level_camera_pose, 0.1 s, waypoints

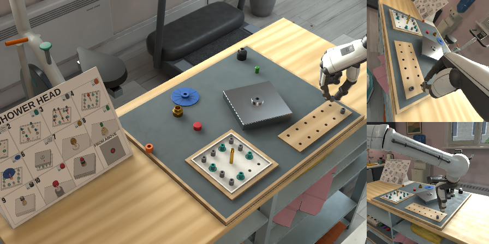R 479 1081 1250, 1 100 0, -100 1 6, 0, tips 21 50 177, 23 81 178, 9 62 93, -14 58 83, -30 58 75. Base. Camera 2008, 0 69 72, 100 0 0
R620770563501600500400501506000t500500500i500500500m500500500r500500500l500500500 B500500500

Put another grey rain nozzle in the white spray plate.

R616767559501600500400501507000t501511497i502490497m500500498r500501498l500501499
